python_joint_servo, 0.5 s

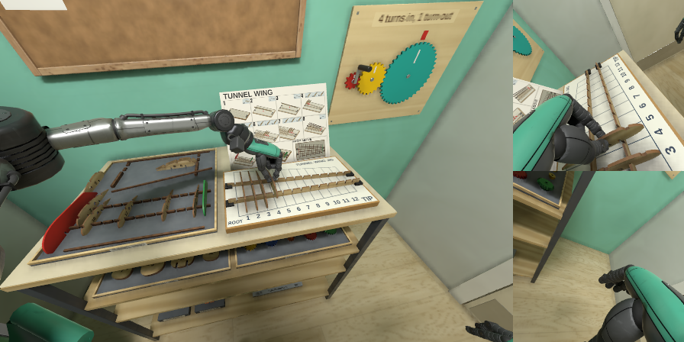R joints 84 111 -125 122 -164 17 -117, 301 -432 711, 0 0 -100, 100 0 0, 96, tips 15 -12 123, 21 106 124, 4 106 125, -13 107 122, -28 104 102. L joints 110 50 -107 98 117 -43 -22, 539 97 938, -5 -13 -99, -52 85 -8, 0, tips 15 -40 125, 16 -55 126, 6 -44 65, -10 -43 57, -22 -41 52. Torso joints 220. Base. Head 15 30. Camera 155 24 1281, 74 23 -63, 26 -96 -4
right.servo_j([1.464, 1.933, -2.184, 2.135, -2.869, 0.293, -2.040])
right.gripper.move(0.096)
right.move_thumb(0.015, -0.012, 0.123)
right.move_index(0.021, 0.106, 0.124)
right.move_middle(0.004, 0.106, 0.125)
right.move_ring(-0.013, 0.107, 0.122)
right.move_little(-0.028, 0.104, 0.102)
left.servo_j([1.925, 0.881, -1.869, 1.702, 2.039, -0.746, -0.378])
left.gripper.move(0.000)
left.move_thumb(0.015, -0.040, 0.125)
left.move_index(0.016, -0.055, 0.126)
left.move_middle(0.006, -0.044, 0.065)
left.move_ring(-0.010, -0.043, 0.057)
left.move_little(-0.022, -0.041, 0.052)
torso.move(0.220)
base.move(0.000, 0.000, 0.000)
head.move(0.270, 0.531)

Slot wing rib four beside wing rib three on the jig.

right.servo_j([1.460, 1.936, -2.179, 2.138, -2.866, 0.292, -2.043])
left.servo_j([1.964, 0.865, -1.935, 1.732, 1.978, -0.698, -0.327])
left.move_thumb(0.016, -0.049, 0.122)
left.move_index(0.017, -0.046, 0.123)
left.move_little(-0.021, -0.041, 0.053)
